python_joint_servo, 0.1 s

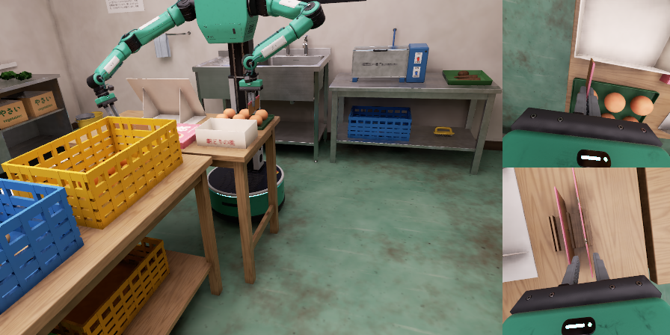R joints 53 49 -72 52 -81 68 83, 638 -477 901, -1 34 -94, 100 1 0, 27. L joints 77 53 -114 109 69 -61 63, 485 285 952, 0 1 -100, 1 -100 -1, 2. Torso joints 850. Base. Camera 2125 919 1435, -84 -34 -43, -35 94 -7
right.servo_j([0.925, 0.854, -1.258, 0.911, -1.417, 1.186, 1.454])
right.gripper.move(0.027)
left.servo_j([1.350, 0.933, -1.985, 1.903, 1.207, -1.071, 1.103])
left.gripper.move(0.002)
torso.move(0.850)
base.move(0.000, 0.000, 0.000)

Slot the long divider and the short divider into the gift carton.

right.servo_j([0.918, 0.814, -1.259, 0.848, -1.415, 1.179, 1.416])
left.servo_j([1.350, 0.933, -1.984, 1.902, 1.208, -1.071, 1.102])
left.gripper.move(0.000)
